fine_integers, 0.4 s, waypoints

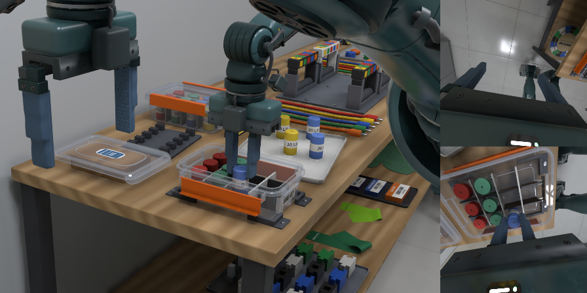R 416 -5 824, -1 1 -100, -100 -1 1, 26. L 396 380 1000, 0 0 -100, 0 -100 0, 110. Base. Camera 3 802 1213, 46 -81 -36, -86 -50 4
41610,-498,82388,-22294,22125,219,2579,39643,38027,100030,-31413,-18,-4,11000,0,0,0

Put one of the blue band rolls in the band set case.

41607,-462,80581,-22294,22126,219,4079,39650,38022,100034,-31416,-21,-5,11000,-10,-12,0
